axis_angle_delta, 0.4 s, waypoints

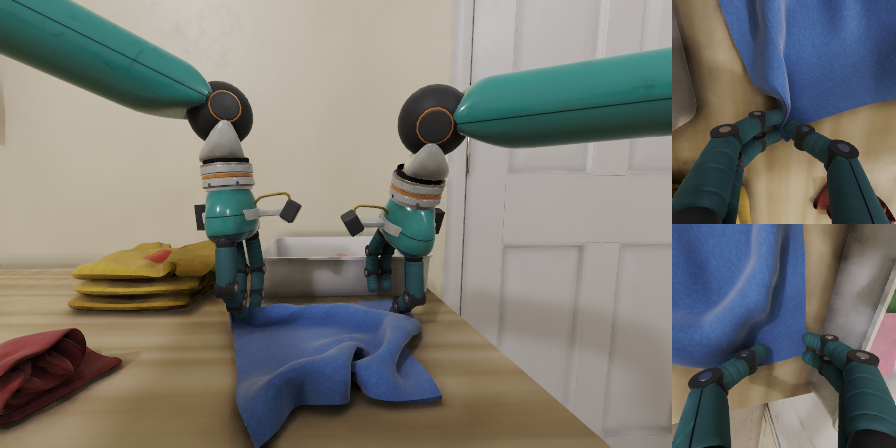R 580 -73 808, 37 11 -92, 88 27 39, 38, tips 0 -27 145, 12 28 147, -12 28 147. L 532 117 809, 0 -8 -100, -100 0 0, 0, tips 0 7 143, 12 -8 145, -12 -8 145. Base. Head 0 6. Camera 184 0 949, 99 0 -10, 0 -100 0

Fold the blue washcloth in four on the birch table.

right position: -0.9 0.0 -0.4; rotation: -0.25 0.94 -0.24 3.9; gripper: 4.1; thumb: 0.0 -0.4 0.1; middle: 0.0 0.0 0.0
left position: 0.0 0.0 0.0; thumb: 0.0 -1.1 -0.5; index: 0.0 1.0 -0.4; middle: 0.0 0.8 -0.3
base: 0.0 0.0 0.0
